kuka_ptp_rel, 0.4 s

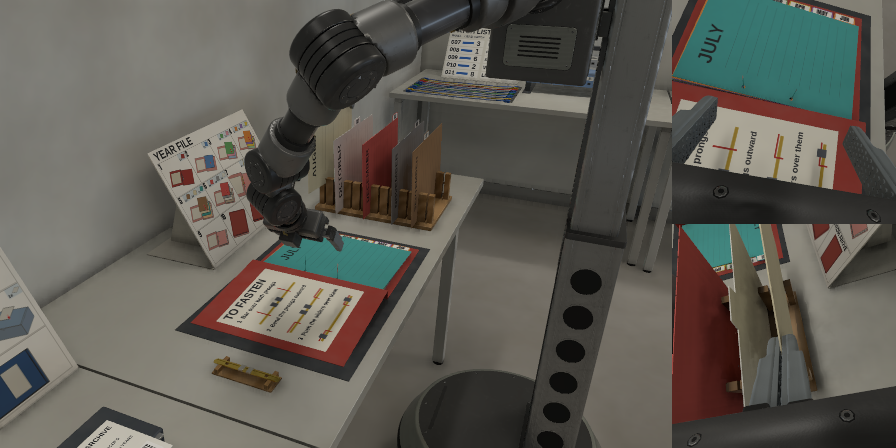R joints 82 43 -119 64 -31 49 40, 590 -312 259, -1 72 -70, 100 -1 -3, 0. L joints 67 59 -122 86 -17 31 -149, 415 338 145, -1 -71 -71, -100 1 0, 110. Torso joints 914. Base. Camera -40 1306 690, 35 -83 -43, -92 -39 1

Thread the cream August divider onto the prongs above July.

R: PTP_REL {A1 -3.34, A2 -0.06, A3 10.13, A4 8.87, A5 5.70, A6 -5.02, A7 12.58}
R: GRIP(0.0)
L: PTP_REL {A1 0.00, A2 0.08, A3 -0.01, A4 0.14, A5 0.03, A6 -0.09, A7 -0.04}
